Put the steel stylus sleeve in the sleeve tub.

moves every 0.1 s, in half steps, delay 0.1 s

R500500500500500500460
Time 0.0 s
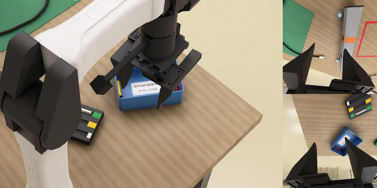C557 R502679366498600499417499556075 L385690470500600498417501556075

R492506503500510500460
R481516509500524500463
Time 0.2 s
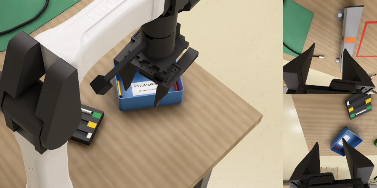C557 R502679366498600499417499556051 L385690470500600498417501556075

R467526516500542500500
R451534522503556499500
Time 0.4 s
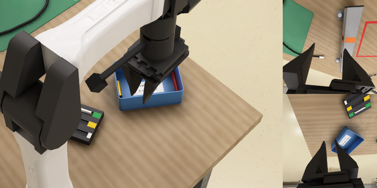C557 R500681367498600499424499565025 L385690470500600498417501556075

R445538526503566497500
R441540524503570499500
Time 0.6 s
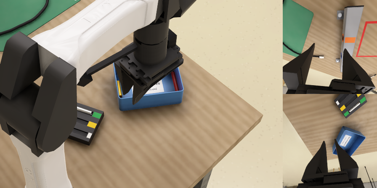C557 R494685370498600500443499582025 L385690470500600498417501556075

R440540526503570499500
R438542525503572499500
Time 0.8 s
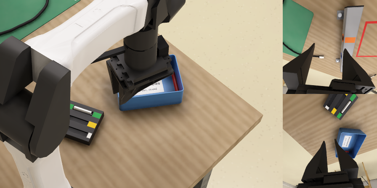C557 R490688372498600500459499591025 L385690470500600498417501556075

R440544526503570499500
R440544526501570498500
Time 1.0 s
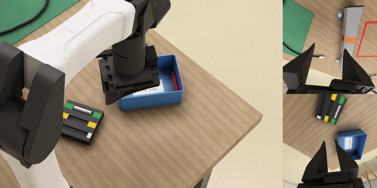C557 R484693374499600501482499598025 L385690470500600498417501556075

R445542524501564498500
R452536518501558498500
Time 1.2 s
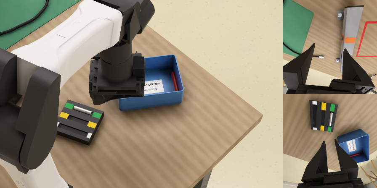C557 R477698378500600501510499599025 L385690470500600498417501556075

R466528511501546498500
R474522508501534498500
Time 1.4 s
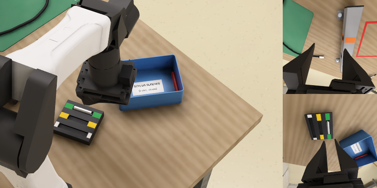C557 R474701379500600501527499596025 L385690470500600498417501556075

R483514503501520498500
hold
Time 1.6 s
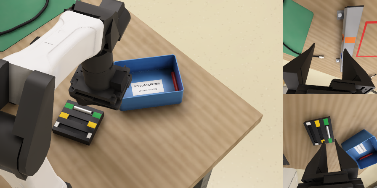C557 R472702380500600501534499594025 L385690470500600498417501556075

R498502499
hold
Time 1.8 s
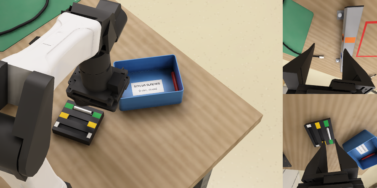C557 R471703380500600501535499594025 L385690470500600498417501556075

hold
R496514498499498502500
R493536497496496505500
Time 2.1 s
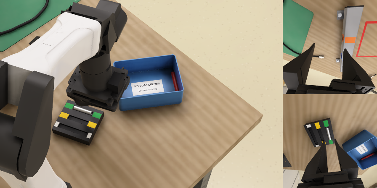C557 R471703380500600501535499594025 L385690470500600498417501556075

R492550494496494505500
R495552496496496505500
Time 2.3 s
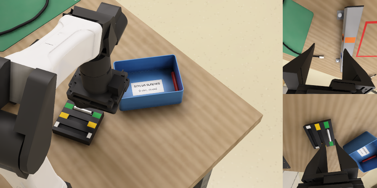C557 R471706380499600500534500594025 L385690470500600498417501556075

R495538498
R496528500
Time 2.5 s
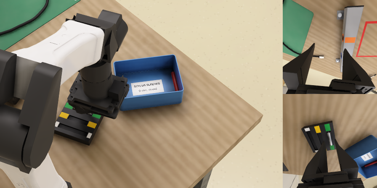C557 R471711379498600500533501594025 L385690470500600498417501556075

R496520498
R497518497
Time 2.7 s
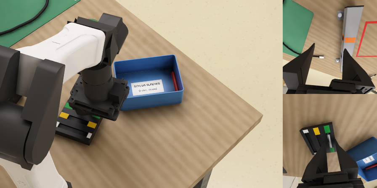C557 R471712380498600500533501594025 L385690470500600498417501556075

R497516497
R495520498
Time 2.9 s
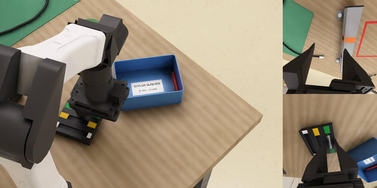C557 R471713380498600500533501594025 L385690470500600498417501556075

R495522496
hold
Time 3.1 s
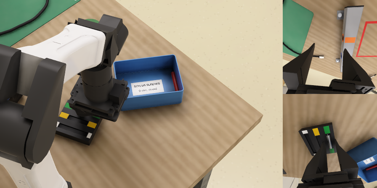C557 R471713380498600500533501594025 L385690470500600498417501556075

hold
R495522496497498501475
hold
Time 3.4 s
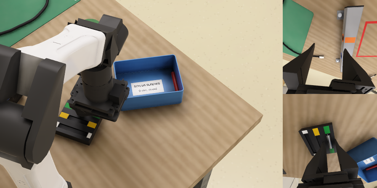C557 R471713380498600500533501594025 L385690470500600498417501556075

hold
hold
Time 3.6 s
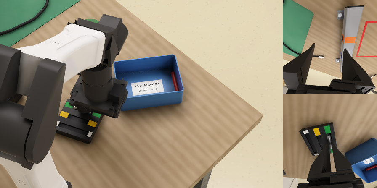C557 R471713380498600501532500595008 L385690470500600498417501556075

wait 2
R499496497497500501500
R503470503
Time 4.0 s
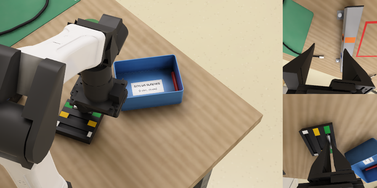C557 R471713380498600500533500595008 L385690470500600498417501556075

R515442511
R532428526503498499500
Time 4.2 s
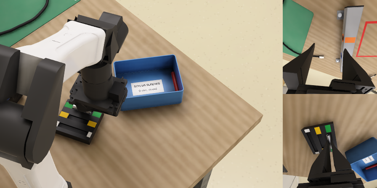C557 R471708380497600498532503595008 L385690470500600498417501556075

R560430538
R582440546
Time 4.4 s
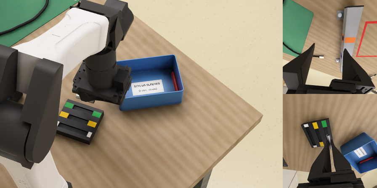C557 R476701383498600500532500595008 L385690470500600498417501556075

R596464554498500499500
R600486556
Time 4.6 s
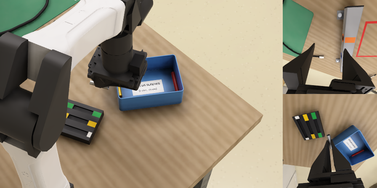C557 R485697389498600500532500595008 L385690470500600498417501556075

R593506546
R583514535
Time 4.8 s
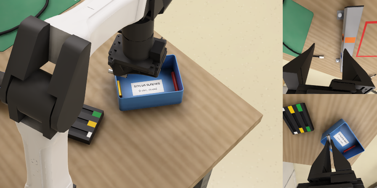C557 R492696393498600500532500595008 L385690470500600498417501556075

R563516526
R546516519
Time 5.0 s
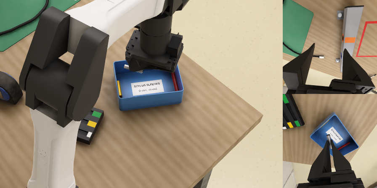C557 R501698397498600500532501595008 L385690470500600498417501556075

R528512510
R514506504497500501500
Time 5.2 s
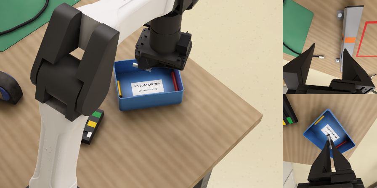C557 R503699398498600500532501595008 L385690470500600498417501556075

hold
hold
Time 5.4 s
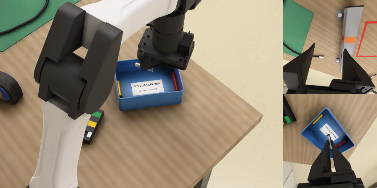C557 R504699398498600500532501595008 L385690470500600498417501556075

R503518497
R502536496497500501500
